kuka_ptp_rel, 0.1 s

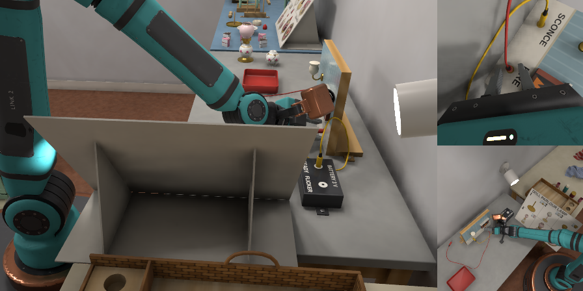R joints -9 4 131 142 25 -101, 744 167 43, 82 39 -41, 1 71 71, 34. Camera 551 -657 515, -6 84 -54, 100 7 0

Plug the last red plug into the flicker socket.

PTP_REL {A1 0.07, A2 -0.60, A3 0.43, A4 -0.34, A5 -0.09, A6 0.32}
